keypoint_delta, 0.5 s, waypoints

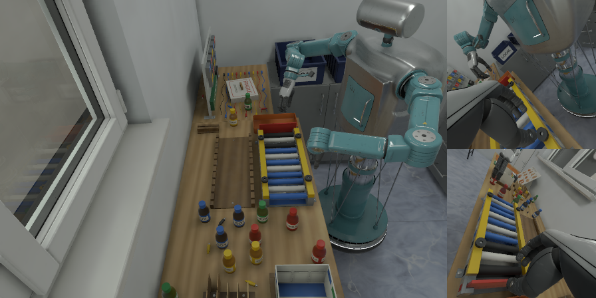R 230 835 1237, 1 100 0, -60 1 -80, 34, tips 15 22 124, 21 71 125, 4 71 125. L 280 836 850, 1 100 -1, -12 0 -99, 34, tips 15 -22 124, 21 -71 125, 4 -71 125. Base. Camera 1013, -6 65 75, 100 9 0

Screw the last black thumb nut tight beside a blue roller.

R492491517503499503498500496t500499500i500500500m500500500 L501489500500501504499501495t500500500i500500500m500500500 B500500500
